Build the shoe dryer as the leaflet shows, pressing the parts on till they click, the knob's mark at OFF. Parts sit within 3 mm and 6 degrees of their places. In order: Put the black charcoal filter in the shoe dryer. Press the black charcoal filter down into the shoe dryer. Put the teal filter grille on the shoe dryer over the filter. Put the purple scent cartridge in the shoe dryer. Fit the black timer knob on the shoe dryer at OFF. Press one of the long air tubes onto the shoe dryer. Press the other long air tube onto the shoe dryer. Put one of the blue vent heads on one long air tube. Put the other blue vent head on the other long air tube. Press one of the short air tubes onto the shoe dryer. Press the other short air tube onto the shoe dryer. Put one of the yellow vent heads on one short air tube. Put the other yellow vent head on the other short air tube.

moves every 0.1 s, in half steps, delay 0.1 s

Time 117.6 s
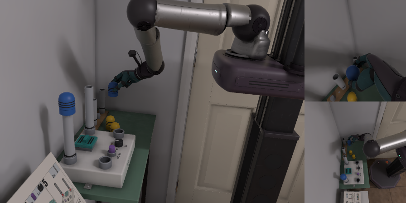C522 R462594524433571480471500596041t515518624i524574625m506574625r490541557l479540552e495508442

R495350473e538360461
R493354467t502527493r500501499e551356461
R490358458e565360452
R484374439e578372439
R475398412e589392422
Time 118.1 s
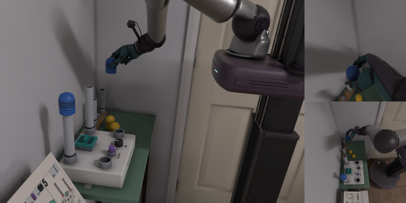C522 R460565517433571480471500596041t515518624i524574625m506574625r490542556l478541551e503480433

R468430386e591422410
R462460368e588452401
R460482361e583480397
R459494359e580498400
R462516366e565522405
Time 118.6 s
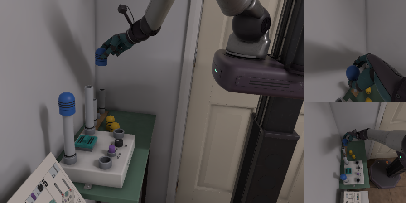C522 R453553493433571480471500596041t515518624i524574625m506574625r490542556l478541551e521464416

R467546383e541556413
R475570412497500501500e516580427
R484578445e497588445
R495564474
R501538492
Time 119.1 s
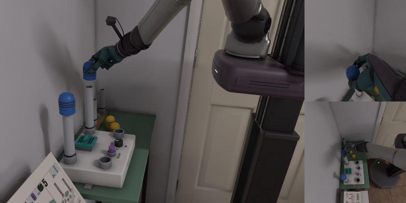C522 R447564474432571479471500596041t515518624i524574625m506574625r490542556l478541551e529474399

hold
R502504501
hold
hold
R499500502501500496500
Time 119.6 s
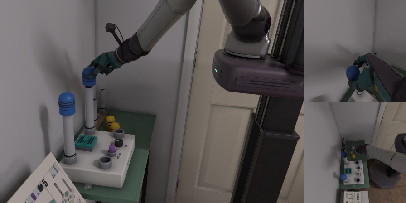C522 R447567473432571479471500596041t515518624i524574625m506574625r490542556l478541551e527480397

R499504504502500494500
R499508504
R499514504
R501520503
R503522503
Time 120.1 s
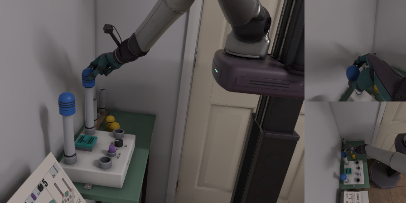C522 R447569473434572480471500596041t515518624i524574625m506574625r490542556l478541551e527480398

R504524501
R503522503
R502516501
hold
hold
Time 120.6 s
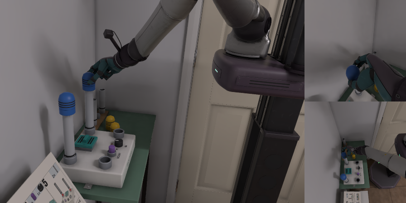C522 R447573473434572480471500596041t516518624i524574625m506574625r490542556l478541551e525484397

R502502501
Rt500526493i498486497m500488497r500501500
hold
R502506501t502538487i497480495m500482494
R502512501t503544483i497477494m499478492
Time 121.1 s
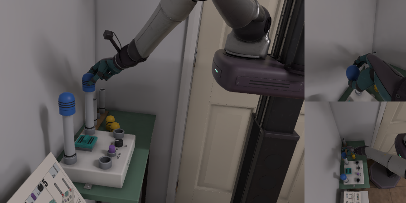C522 R447573473434572480471500596041t515518624i524574625m506574625r490543556l478541551e525485397

R501520503t504546482i497475493m499476492
R501524503
R502530501i497474493e497536490
R502532501e497538490
R503530499e500532489
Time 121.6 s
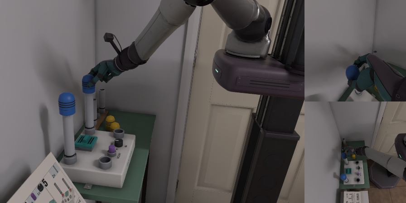C522 R447575473433572480471500596040t517518625i524574625m507573625r490543556l478541551e524487397

Re498524495
Rt502546481i497475493m498477491
hold
hold
hold
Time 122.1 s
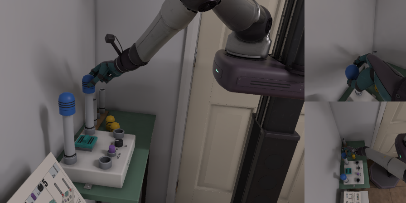C522 R447576474433571480471499596040t520518624i525574625m508573625r490543556l478541551e525490395

Rt500525494i498487498m499488497
Rt499500500i499500500m500499500
Rt500498500i500502500m500502500
Rt497496500i500504500m500504500
Rt497491500i500510500m500510500r500499502l500499501
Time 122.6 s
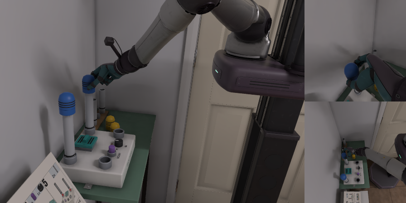C522 R447579473434572480471500596044t521515624i525576625m508574625r490543556l478541551e524492395

Rt495492500i499509500m499511500r500500504l501497503
Rt496496500i498504500m499506500r500499504l500498505
Rt497501500m499501500r500497504l500499503
Rr500497504l500500502
Rr500499505l501500502
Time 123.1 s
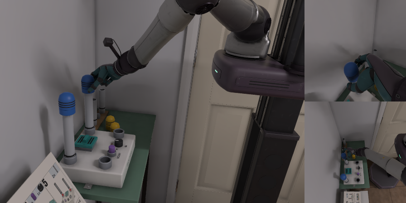C522 R447579473434572480471500596059t516509624i524583626m507584625r490541561l478539555e524492395

hold
Rr500500502
Rr500500501l500500502
hold
R503496503t499497500i500503500m500503500
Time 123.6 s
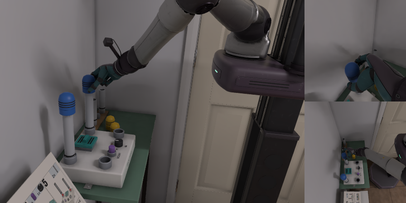C522 R447579473434572480471500596057t516510625i524583626m507583625r490540565l479539558e524492395

R517478506l500500501
R534458513t500505500i500495500m500495500
R553446518t501513499r500500499
R567448525t500504500i500497500m500496500r500500501
R578474542499500502500t500508499i500496499m500496499r499500500e501488503
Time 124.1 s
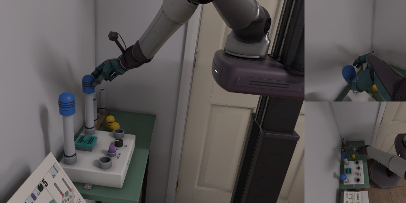C522 R452573475434572480471500596048t516516624i524580626m507580625r490540565l479539559e526486396

R582506560499500504500t499498500i500499500m500499500r500500501
R564544581498500506500i500499500
R539572596e417614552
R518588607500500506500
R508596610500500506500t500499500
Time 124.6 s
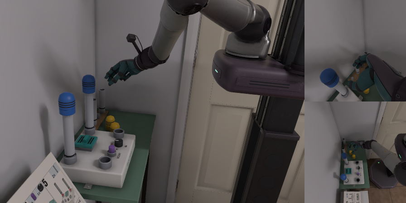C522 R464578489432571479471500596048t515516624i524579625m507579625r490540566l479539559e519492400

R502598610498500506500
R494600609498500506500e436622602
R477600602e452614601
R459598593498500506500e464602596
R444588575e476580583
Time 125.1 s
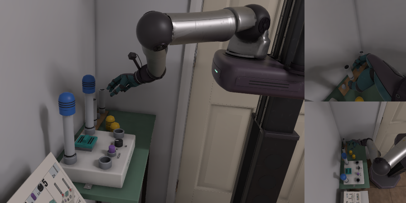C522 R461598510430568478470500596048t515515624i524579625m507579625r490540566l479539559e504518419

R433576554e485558563
R426562526e494540540
R425548502e499526519
R431536489
R444526485
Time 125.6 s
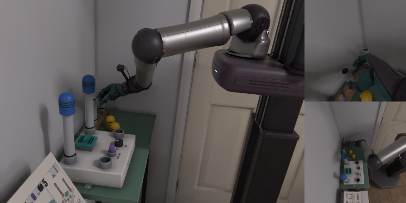C522 R447612517429566478470500595048t515515624i524579625m507579625r490540566l479539559e500530431

R463516490
hold
R494502498
hold
hold
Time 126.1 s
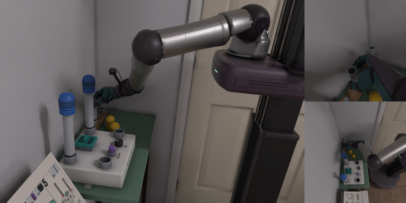C522 R441615516429567478471500596048t515515624i524579625m507579625r490540566l479539559e500531432

Rt500505500i500495500m500495500
hold
Ri500495500
Rt500504500i500495500m500496500
Rt500503500i500495500m500496500
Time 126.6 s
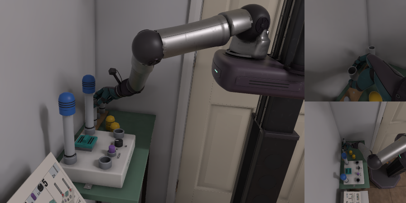C522 R441615516429567478471500596039t515520624i524573625m507574625r490540566l479539559e500531431

Rt500503500i500495500m500496500
Rt500504500i500495500m500496500
Rt500504500i500495500m500496500
Rt500504500i500495500m500496500
Rt500499500i500499500m500496500
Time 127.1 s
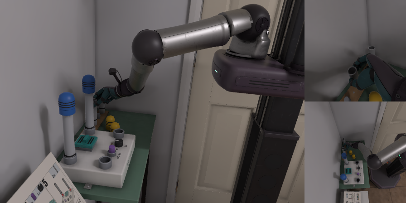C522 R441615516429567478471500596028t515524624i524567626m507568625r490540566l479539559e500531431

Rt500501500i500498499m499500500
Rt501511498i499494499m499497499r500500499l500500499
Rt502522494i498490497m499493497r500500497l501500497
Rt502527492i498487496m500489496
R502484501i498486495r500500497
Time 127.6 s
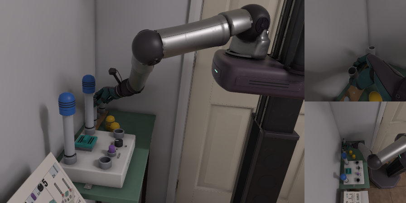C522 R441615516429567478471500596025t515526624i524565626m506566625r490540564l479539558e500531431

R502460501i498485495m500488495r500500497l501501497
R505436498499500502500t503525492e494452487
R512420492i498486496r500500497e498444478
R526412476500498500500r500500497l500500498
R543406454500494500500
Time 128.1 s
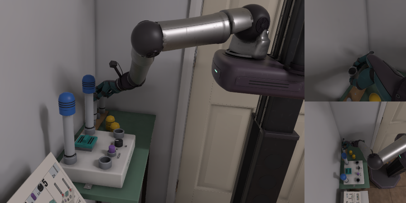C522 R442605515428566478471500596024t514526624i524564625m506566625r491540560l480540554e500525430

R557404434500492500500r499501497l500500498e523420434
R567402423499490502500
R569408413499490502500e543426418
R568418404499488502500r500501499l500501499e552426413
R566434390500488500500e567438407
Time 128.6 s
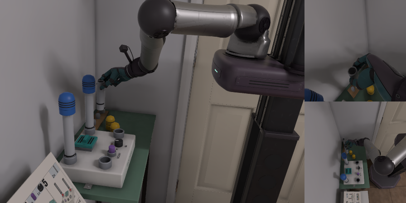C522 R453586501429566475466500594024t514526624i524564626m506566625r490541557l479540552e504509417

R562452380498488499500e579450403
R557472370498488499500r500501499l500501499e592458398
R552486366499490502500e604470398
R549494362499490502500e616474400
R547498362500490500500e625474410
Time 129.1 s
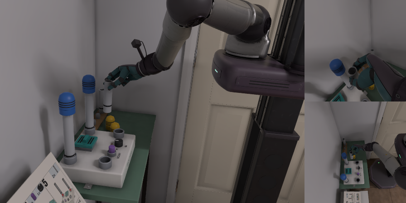C522 R465579475432566469459500591024t514526624i524564626m506566625r490542556l478542551e521499397

R543504360498490499500e633476417
R537510360498490499500e639482426
R528520361500490500500e640492435
R518528361500490500500e633504447
R507536362500490500500e625518457
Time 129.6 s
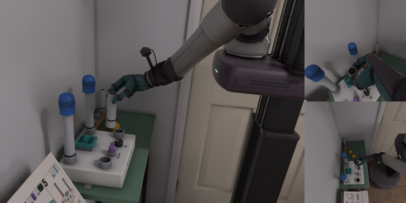C522 R473580447434566465453500588024t514526624i524564626m506566625r490542556l478542551e547495380

R499542365498490499500e613530465
R498548386498490499500e591542474
R498554418e562552483
R500548455e536546488
Re517534496
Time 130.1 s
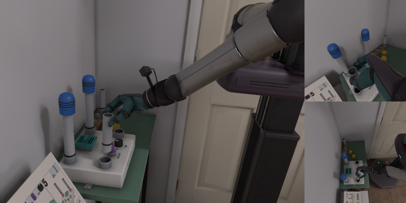C522 R473590424436566461448500585024t514526624i524564626m506566625r490542556l478542551e568501374

R500514494
hold
hold
hold
R496500500501500498500
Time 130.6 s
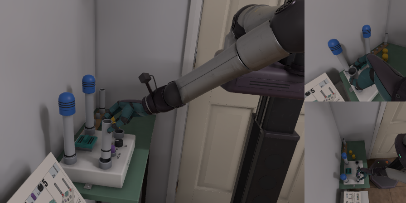C522 R473593422436566460447500585024t514526624i524564626m506566625r490542556l478542551e570505373

R492504499500500494500
R491510501
R496516500
R499524502
R501530503t504526491m499489496r499501500
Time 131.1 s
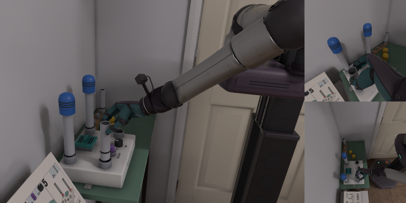C522 R471595422438568460447502585024t514526624i524564626m506566625r490542556l478542551e567504373

R501534503
R501532503
R501524503
hold
hold
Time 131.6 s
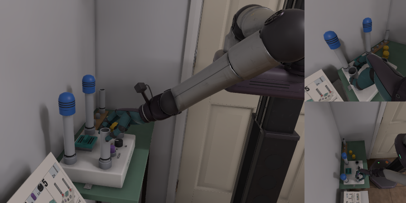C522 R471601422438568460447502585024t515526624i524565626m505566625r489543556l478542551e567510373

hold
hold
R502504501t504530489i497483494m500486495
R502508501t505541481i496477490m500480491l500500501
R502516501t506543480i496476490
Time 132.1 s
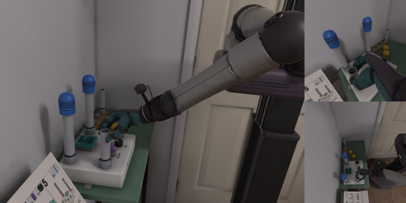C522 R471601422438568460447502585024t515526624i523565626m506566625r489543556l478542551e567511373

R501522503t506544478i497474489m499479490
R501528503i498475490
R502532501
R502530501
hold
